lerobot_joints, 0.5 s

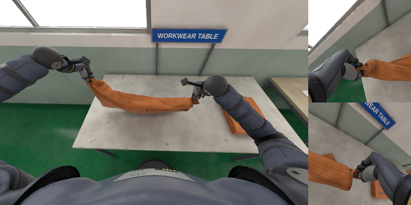R joints 33 43 -35 129 26 -104 61, 482 -226 336, 0 1 -100, 96 -28 0, 0, tips 14 36 125, 20 50 126, 3 52 127, -13 47 122, -28 49 109. L joints 70 71 -66 112 60 -70 46, 545 345 402, 0 0 -100, -100 -7 0, 0, tips 14 -35 124, 22 -49 125, 4 -49 126, -13 -47 122, -28 -90 109. Torso joints 892. Base. Head 0 55. Camera 122 0 793, 57 0 -82, 0 -100 0
{"right_j1.pos": 32.8, "right_j2.pos": 42.7, "right_j3.pos": -34.8, "right_j4.pos": 128.8, "right_j5.pos": 25.6, "right_j6.pos": -104.0, "right_j7.pos": 61.2, "right_grip.pos": 0, "right_thumb_x.pos": 14.2, "right_thumb_y.pos": 35.9, "right_thumb_z.pos": 125.2, "right_index_x.pos": 20.2, "right_index_y.pos": 50.4, "right_index_z.pos": 125.6, "right_middle_x.pos": 3.3, "right_middle_y.pos": 51.7, "right_middle_z.pos": 126.5, "right_ring_x.pos": -12.8, "right_ring_y.pos": 46.8, "right_ring_z.pos": 121.9, "right_little_x.pos": -28.1, "right_little_y.pos": 48.5, "right_little_z.pos": 108.7, "left_j1.pos": 70.4, "left_j2.pos": 71.3, "left_j3.pos": -66.0, "left_j4.pos": 112.1, "left_j5.pos": 60.2, "left_j6.pos": -70.5, "left_j7.pos": 45.9, "left_grip.pos": 0, "left_thumb_x.pos": 14.4, "left_thumb_y.pos": -34.9, "left_thumb_z.pos": 124.2, "left_index_x.pos": 22.4, "left_index_y.pos": -49.2, "left_index_z.pos": 125.4, "left_middle_x.pos": 3.5, "left_middle_y.pos": -48.8, "left_middle_z.pos": 126.4, "left_ring_x.pos": -12.6, "left_ring_y.pos": -47.4, "left_ring_z.pos": 121.9, "left_little_x.pos": -27.8, "left_little_y.pos": -90.3, "left_little_z.pos": 108.9, "t1.pos": 892.1, "forward.pos": 0.0, "left.pos": 0.0, "turn_left.pos": 0.0, "pan.pos": 0.1, "tilt.pos": 55.0}

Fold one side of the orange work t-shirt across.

{"right_j1.pos": 47.2, "right_j2.pos": 45.5, "right_j3.pos": -36.3, "right_j4.pos": 124.2, "right_j5.pos": 35.0, "right_j6.pos": -111.1, "right_j7.pos": 65.5, "right_grip.pos": 0, "right_thumb_x.pos": 17.2, "right_thumb_y.pos": 57.6, "right_thumb_z.pos": 117.4, "right_index_x.pos": 19.6, "right_index_y.pos": 38.4, "right_index_z.pos": 120.7, "right_middle_x.pos": 4.0, "right_middle_y.pos": 45.1, "right_middle_z.pos": 123.0, "right_ring_x.pos": -12.8, "right_ring_y.pos": 46.7, "right_ring_z.pos": 121.9, "right_little_x.pos": -28.0, "right_little_y.pos": 48.5, "right_little_z.pos": 108.7, "left_j1.pos": 76.9, "left_j2.pos": 64.5, "left_j3.pos": -63.9, "left_j4.pos": 109.7, "left_j5.pos": 58.9, "left_j6.pos": -84.0, "left_j7.pos": 54.3, "left_grip.pos": 0, "left_thumb_x.pos": 17.2, "left_thumb_y.pos": -52.7, "left_thumb_z.pos": 118.1, "left_index_x.pos": 19.6, "left_index_y.pos": -39.4, "left_index_z.pos": 121.6, "left_middle_x.pos": 4.6, "left_middle_y.pos": -42.2, "left_middle_z.pos": 123.3, "left_ring_x.pos": -12.5, "left_ring_y.pos": -47.1, "left_ring_z.pos": 121.5, "left_little_x.pos": -27.3, "left_little_y.pos": -90.3, "left_little_z.pos": 108.9, "t1.pos": 892.6, "forward.pos": 0.0, "left.pos": 0.0, "turn_left.pos": 0.0, "pan.pos": 0.0, "tilt.pos": 55.0}
